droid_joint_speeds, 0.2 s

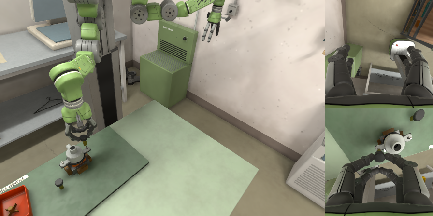R joints 54 -34 79 63 127 138 -166, 287 -480 150, -1 0 -100, -50 -86 0, 20, tips 18 -16 147, 18 20 146, -18 7 143, -18 -5 143. L joints 39 -8 92 33 107 162 158, 418 474 287, 0 0 -100, 0 -100 0, 126, tips 18 74 147, 18 -74 147, -18 -74 147, -18 74 147. Torso joints 812. Base. Camera 775 -781 745, -35 67 -65, 85 52 8

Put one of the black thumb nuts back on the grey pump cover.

[0.01, 0.04, -0.09, 0.01, 0.05, -0.08, 0.05, 0.96, 0.000, 0.000, 0.000, 0.000, 0.000, 0.000, 0.000, 0.000, 0.000, 0.000, 0.000, 0.000, 0.00, 0.00, 0.00, 0.00, 0.00, 0.00, 0.00, 0.00, 0.000, 0.000, 0.000, 0.000, 0.000, 0.000, 0.000, 0.000, 0.000, 0.000, 0.000, 0.000, 0.000, 0.000, 0.000, 0.00]
